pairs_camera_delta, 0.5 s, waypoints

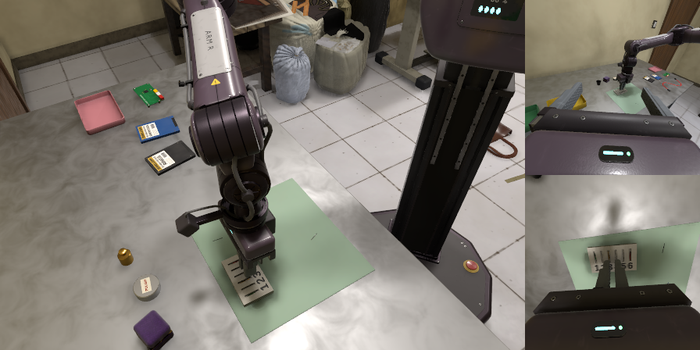R -25 154 676, 1 74 67, -45 -59 66, 8. L 337 41 360, -96 7 26, 13 -72 68, 110. Camera 624, -5 -71 -71

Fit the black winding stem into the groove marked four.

R: position x=-30 y=-48 z=+36 rotation rx=-8.5 ry=-1.5 rz=+7.3 grip=+1 | L: position x=+0 y=+0 z=+0 rotation rx=+0.0 ry=+0.0 rz=-0.1
